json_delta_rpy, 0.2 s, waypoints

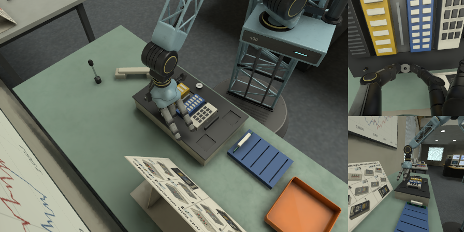R 675 -219 105, 1 0 -100, 41 91 1, 21, tips 0 -25 176, 30 127 155, 0 19 178, -30 126 156. Base. Camera 1115 100 899, -46 -30 -84, -50 87 -3

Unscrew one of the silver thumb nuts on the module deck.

{"arm": {"position": {"x": 0.9, "y": -0.1, "z": -0.1}, "rotation": {"roll": 0.0, "pitch": 0.0, "yaw": 26.1}, "grip": 0.04, "thumb": {"thumb_x": 0.0, "thumb_y": 5.0, "thumb_z": -0.5}, "index": {"index_x": 0.0, "index_y": -0.8, "index_z": -0.2}, "middle": {"middle_x": 0.0, "middle_y": -2.0, "middle_z": -0.6}, "ring": {"ring_x": 0.0, "ring_y": -0.5, "ring_z": 0.5}}, "base": {"forward": 0.4, "left": 0.0, "turn_left": 0.0}}
